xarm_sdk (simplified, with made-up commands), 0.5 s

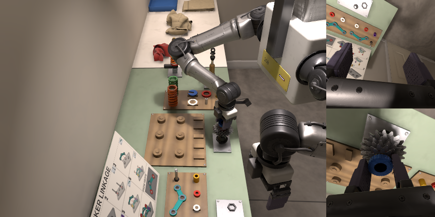R 261 -39 129, 2 -9 -100, -26 96 -9, 41. L 371 498 433, 0 0 -100, 0 100 0, 94. Base. Camera 651 876 1040, -11 -76 -64, -98 19 -6
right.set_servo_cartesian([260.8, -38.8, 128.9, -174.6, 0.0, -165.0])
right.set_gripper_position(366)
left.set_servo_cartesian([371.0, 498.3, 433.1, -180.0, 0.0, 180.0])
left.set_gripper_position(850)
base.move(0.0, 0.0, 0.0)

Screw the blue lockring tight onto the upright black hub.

right.set_servo_cartesian([260.3, -37.7, 127.5, -179.8, 0.2, -165.1])
right.set_gripper_position(253)
left.set_servo_cartesian([371.0, 498.7, 433.2, -180.0, 0.0, 180.0])
base.move(0.0, -0.1, 0.0)
